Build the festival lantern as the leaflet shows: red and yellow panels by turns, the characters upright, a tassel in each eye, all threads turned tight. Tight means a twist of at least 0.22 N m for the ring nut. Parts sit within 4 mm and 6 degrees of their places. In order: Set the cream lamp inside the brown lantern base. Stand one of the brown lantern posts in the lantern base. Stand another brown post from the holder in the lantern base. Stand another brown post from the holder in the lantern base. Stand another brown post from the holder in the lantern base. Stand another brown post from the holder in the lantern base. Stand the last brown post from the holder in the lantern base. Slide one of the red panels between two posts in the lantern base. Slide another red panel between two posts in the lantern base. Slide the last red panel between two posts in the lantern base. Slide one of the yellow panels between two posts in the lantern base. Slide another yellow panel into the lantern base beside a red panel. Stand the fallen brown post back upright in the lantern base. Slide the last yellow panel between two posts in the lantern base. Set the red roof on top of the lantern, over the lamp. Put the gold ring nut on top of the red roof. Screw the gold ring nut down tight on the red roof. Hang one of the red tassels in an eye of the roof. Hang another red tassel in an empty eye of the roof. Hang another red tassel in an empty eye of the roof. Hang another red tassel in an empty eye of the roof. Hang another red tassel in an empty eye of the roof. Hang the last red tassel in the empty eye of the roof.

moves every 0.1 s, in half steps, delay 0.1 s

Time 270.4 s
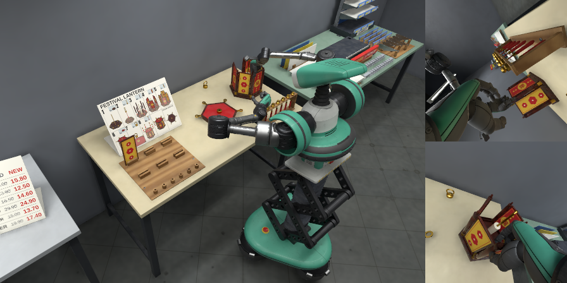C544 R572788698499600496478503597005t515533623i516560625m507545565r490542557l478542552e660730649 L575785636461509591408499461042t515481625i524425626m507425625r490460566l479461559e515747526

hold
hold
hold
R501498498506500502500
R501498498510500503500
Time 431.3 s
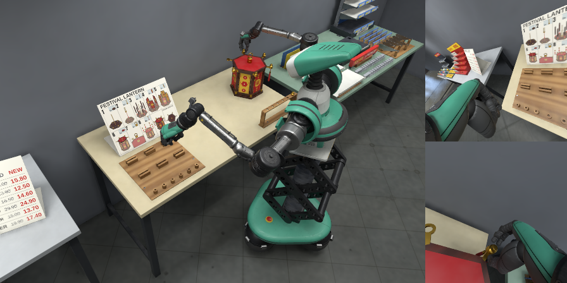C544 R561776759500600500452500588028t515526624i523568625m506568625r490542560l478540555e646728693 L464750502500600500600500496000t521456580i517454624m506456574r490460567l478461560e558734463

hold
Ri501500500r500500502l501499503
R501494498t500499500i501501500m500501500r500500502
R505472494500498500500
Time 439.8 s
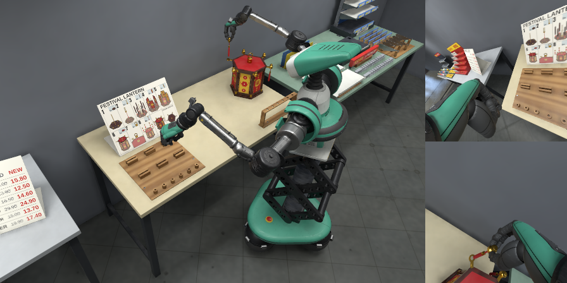C544 R534745736500600500436500577010t515534624i524558625m507560625r490542556l478541551e625723687 L464750502500600500600500496000t521456580i517454624m506456574r490460567l478461560e558734463

R501522506
R501522506
R500512503
hold
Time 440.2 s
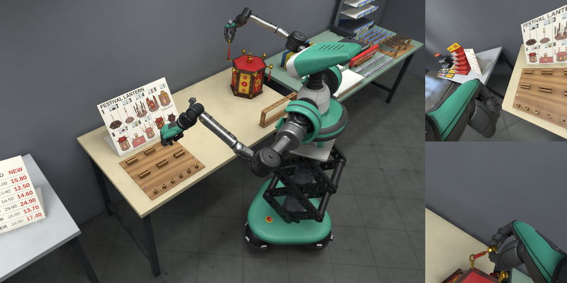C544 R534749737500600500436500577010t515534624i524558625m507560625r490542556l478541551e626724687 L464750502500600500600500496000t521456580i517454624m506456574r490460567l478461560e558734463

hold
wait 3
R500500500
R501502498
R501506498
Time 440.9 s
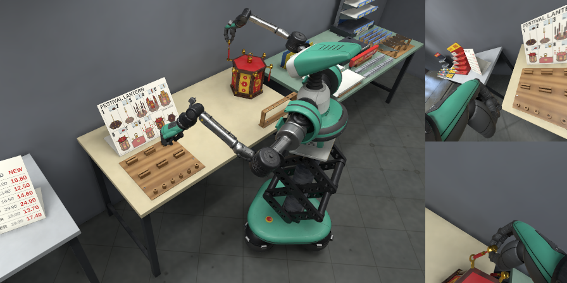C544 R534749737500600500436500577010t515534624i524558625m507560625r490542556l478541551e626724688 L464750502500600500600500496000t521456580i517454624m506456574r490460567l478461560e558734463

R500510500
R500512500t502511497m499494498r500501500
R500514500
hold
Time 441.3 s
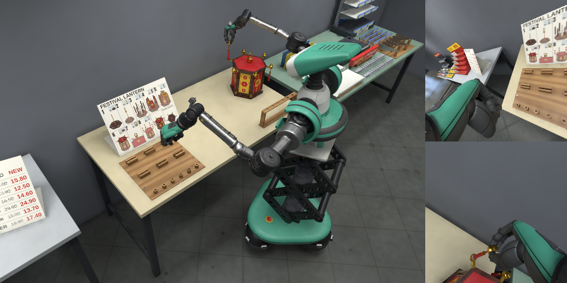C544 R534751737500600500436500577010t515534624i524558625m506560625r490542556l478541551e627725688 L464750502500600500600500496000t521456580i517454624m506456574r490460567l478461560e558734463

hold
hold
hold
R501534496
R501568493
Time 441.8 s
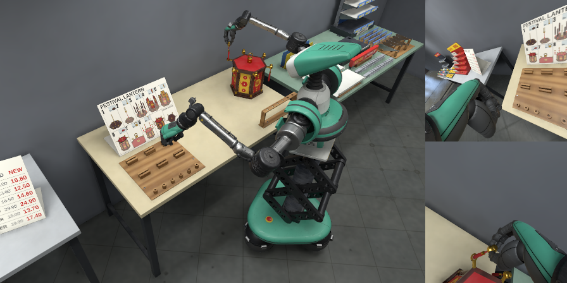C544 R534752737500600500436500577010t516534624i524559626m506560626r490543556l478541551e627726688 L464750502500600500600500496000t521456580i517454624m506456574r490460567l478461560e558734463

R503594492e523532513
R503596492e523530510
R503580492e518526506
R502552494t501508498i499496499m500496499
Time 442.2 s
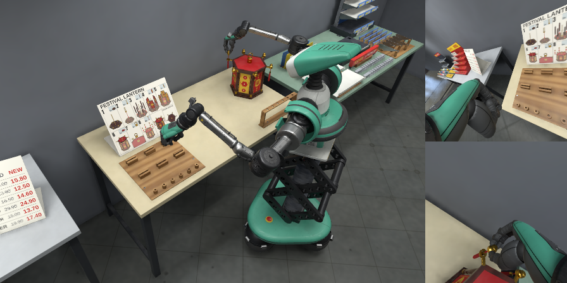C544 R534767736500600501436500577010t516534624i524559626m506560626r490543556l478541551e631732690 L464750502500600500600500496000t521456580i517454624m506456574r490460567l478461560e558734463

R500526497t500503499i500498499m500499499
Rt500499500i500501500m500501500
R500504500498500499500t500499500m500502500
Rt500499500i500502500m500502500
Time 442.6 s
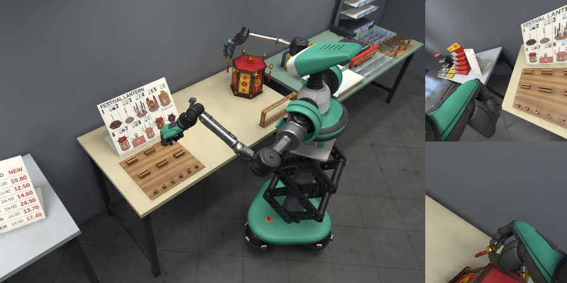C544 R534776735500600501436499577012t516533624i525559625m506560625r490543556l478541551e632734691 L464750502500600500600500496000t521456580i517454624m506456574r490460567l478461560e559734463

Rt500498500i500503500m500503500
Rt500494500i500508500m500507500r500499501l500499501
Rt500492500i500510500m500508500r500498504l500499504
Ri499507500m501505500r500499503l500499503
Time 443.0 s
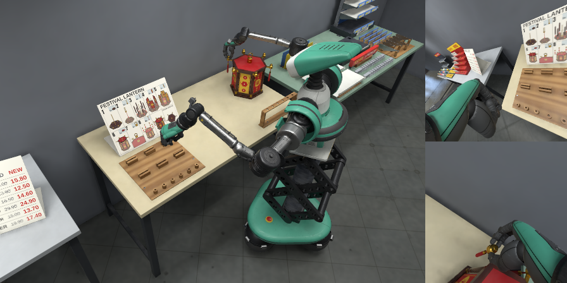C544 R534777735500600500436500577016t515531624i525562625m506563625r490543556l478541551e632735691 L464750502500600500600500496000t521456580i517454624m506456574r490460567l478461560e559734463

R500498500t500498500i499502500r500499507l501499506
Rr500499505l501499504
Rt500501500i500498500r500499505l501499504
Ri500499500
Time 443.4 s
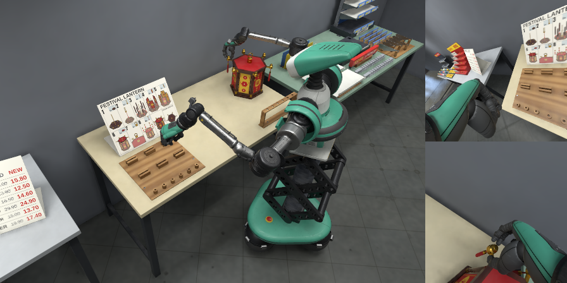C544 R534777735500600500436500577030t515524624i524569625m506569625r490540564l479539558e632735691 L464750502500600500600500496000t521456580i517454624m506456574r490460567l478461560e559734463

R500498500l500500501
R500494500
R501474498
R506452499
